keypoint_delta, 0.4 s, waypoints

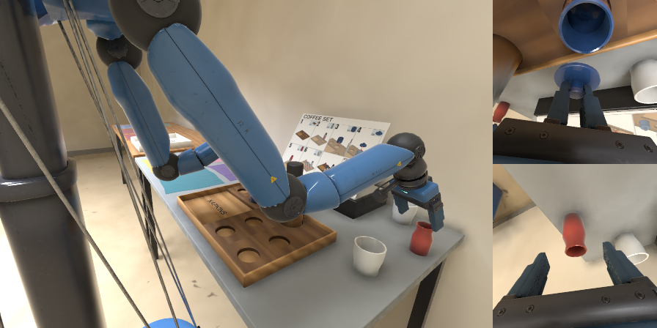R 472 312 558, 47 87 16, -31 0 95, 82. L 117 314 850, 47 88 1, -2 0 100, 20. Base. Camera 1233, 1 30 96, 100 -2 0

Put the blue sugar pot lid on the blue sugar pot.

R500500500500500500500500500 L458503485489500520505500533 B500500500
